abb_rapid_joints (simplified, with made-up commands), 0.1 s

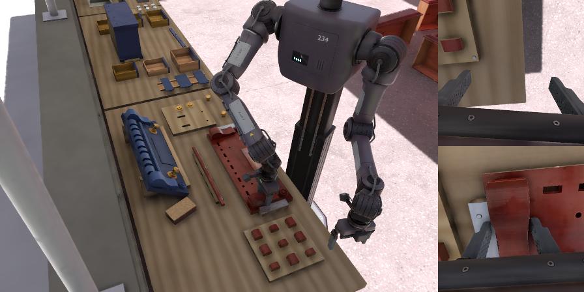R joints 52 5 -94 68 -67 -32 -3, 387 33 44, 0 0 -100, -49 -87 0, 54. L joints 0 -1 29 94 -18 -94 39, 416 380 98, 0 0 -100, -77 64 0, 110. Torso joints 946. Base. Camera 1194 425 1137, -58 -45 -68, -62 79 1
T_ROB_R: MoveAbsJ [52.3,5.3,-93.6,67.7,-67.0,-31.8,-3.4], v10, fine, tool0;
T_ROB_R: g_MoveTo 54.4;
T_ROB_L: MoveAbsJ [0.1,-1.4,28.9,94.0,-18.0,-93.6,39.1], v10, fine, tool0;
T_ROB_L: g_MoveTo 110.0;
Set_torso [946.2];
Set_base [0.0,0.0,0.0];

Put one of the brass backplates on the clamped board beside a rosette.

T_ROB_R: MoveAbsJ [52.6,5.5,-93.2,68.4,-67.9,-31.8,-2.8], v30, fine, tool0;
T_ROB_L: MoveAbsJ [0.2,-1.4,28.8,93.9,-18.0,-93.6,39.1], v10, fine, tool0;
Set_base [-0.1,-0.2,0.0];
